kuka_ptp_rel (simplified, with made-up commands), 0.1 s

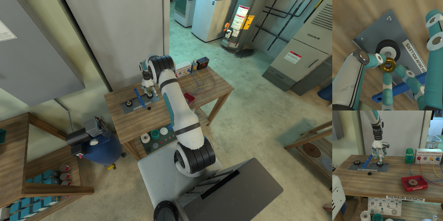R joints 6 61 67 0 52 -97, 727 -66 942, 0 0 -100, -1 100 0, 22, tips 0 -18 146, 91 -29 145, 12 16 147, -11 15 146, -98 -32 142. Torso joints 812. Camera 7 153 1746, 49 -26 -83, -47 -88 0

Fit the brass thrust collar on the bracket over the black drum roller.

PTP_REL {A1 -0.03, A2 0.24, A3 -0.12, A4 0.00, A5 -0.12, A6 0.03}
GRIP(7.4)
